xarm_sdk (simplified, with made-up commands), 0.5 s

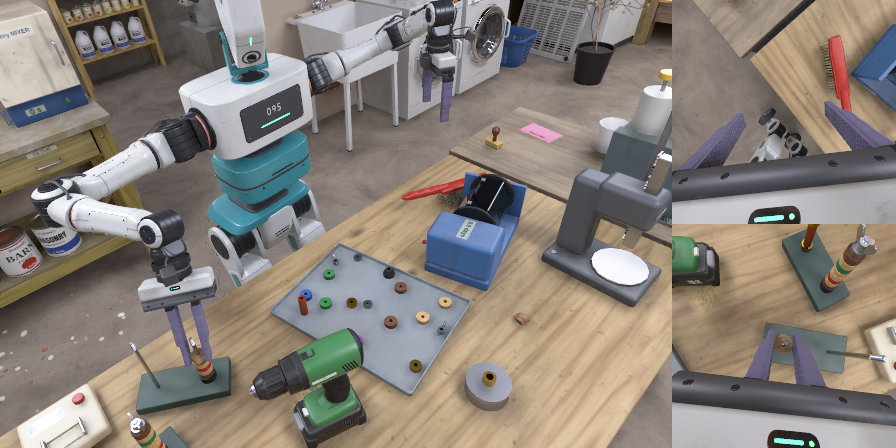R 483 -518 105, 36 -23 -90, -55 -84 0, 27. L 387 398 230, 0 0 -100, 83 -56 0, 128. Base. Camera 1075 -649 832, -58 51 -64, 71 70 -9
right.set_servo_cartesian([482.5, -518.0, 104.8, -179.9, -25.2, -33.1])
right.set_gripper_position(178)
left.set_servo_cartesian([387.1, 398.5, 230.2, 179.9, 0.0, 56.1])
left.set_gripper_position(850)
base.move(0.0, 0.0, 0.0)

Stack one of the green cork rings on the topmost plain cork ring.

right.set_servo_cartesian([480.2, -515.5, 116.9, -179.8, -25.1, -33.1])
right.set_gripper_position(272)
left.set_servo_cartesian([387.2, 398.6, 230.1, 179.9, 0.0, 56.1])
base.move(-0.1, 0.0, 0.0)
